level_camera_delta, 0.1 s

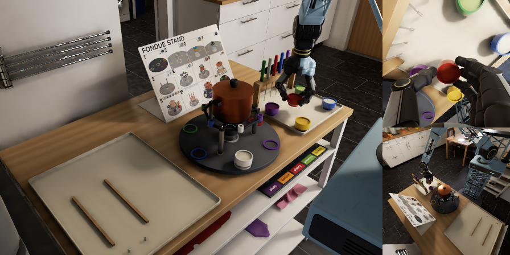R 410 651 1151, 2 100 0, 97 -2 -24, 51, tips 0 -33 175, 30 28 177, 0 41 179, -30 28 177. Camera 727, 0 57 82, 100 0 0

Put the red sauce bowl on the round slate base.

R469480451499518500485t500500501i500503501m500490499r500503501
